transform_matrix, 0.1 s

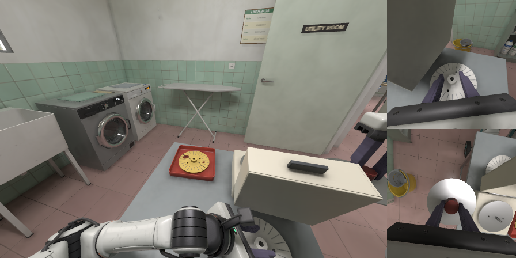R 465 -437 202, 0 0 -100, 15 99 0, 43. L 339 -159 44, 25 -72 -64, -94 -33 1, 48. Base. Camera 161 9 483, 87 9 -49, 10 -99 0
right matrix: -0.988 0.154 -0.001 0.465 0.154 0.988 0.002 -0.437 0.002 0.002 -1.000 0.202; gripper: 0.043
left matrix: 0.215 -0.945 0.247 0.339 -0.606 -0.328 -0.725 -0.159 0.766 0.006 -0.643 0.044; gripper: 0.048
base: 0.000 0.000 0.000

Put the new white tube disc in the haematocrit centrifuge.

right matrix: -0.988 0.154 -0.001 0.465 0.154 0.988 0.002 -0.436 0.001 0.002 -1.000 0.203; gripper: 0.033
left matrix: 0.215 -0.944 0.250 0.340 -0.603 -0.329 -0.727 -0.165 0.768 0.006 -0.640 0.030
